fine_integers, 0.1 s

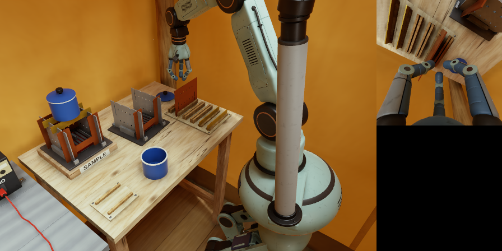R 414 -242 165, -2 1 -100, 97 -22 -2, 20, tips 0 -18 147, 15 9 146, -16 9 146. Base. Camera -66 743 730, 33 -73 -60, -91 -41 0
41418,-24202,16537,-24429,-19463,219,2022,0,-1843,14665,1515,915,14630,-1571,919,14624,0,0,0

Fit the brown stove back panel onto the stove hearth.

39489,-25062,15387,-24441,-19450,324,1995,0,-1834,14664,1458,916,14597,-1584,917,14621,-1,8,0
